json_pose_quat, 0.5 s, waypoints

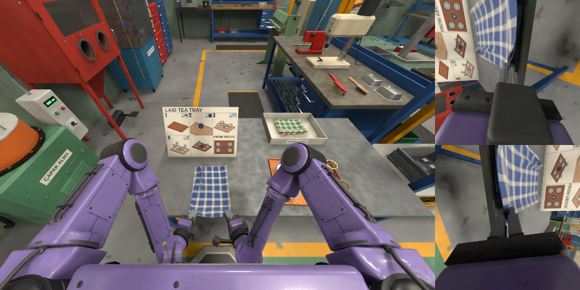R 308 -46 843, 75 25 -61, 60 12 79, 11. L 309 108 843, 76 -19 -62, -60 15 -78, 3. Base. Head 0 50. Camera 127 1 1543, 64 0 -77, 0 -100 0
{"right": {"position": [0.308, -0.046, 0.843], "rotation": [0.243, 0.550, 0.710, 0.368], "gripper": 0.011}, "left": {"position": [0.309, 0.108, 0.843], "rotation": [0.267, -0.553, 0.710, -0.344], "gripper": 0.003}, "base": [0.000, 0.000, 0.000], "head": [0.002, 0.872]}

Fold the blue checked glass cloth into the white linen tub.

{"right": {"position": [0.344, -0.062, 0.893], "rotation": [0.133, 0.595, 0.729, 0.312], "gripper": 0.000}, "left": {"position": [0.344, 0.093, 0.894], "rotation": [0.199, -0.592, 0.744, -0.237], "gripper": 0.000}}
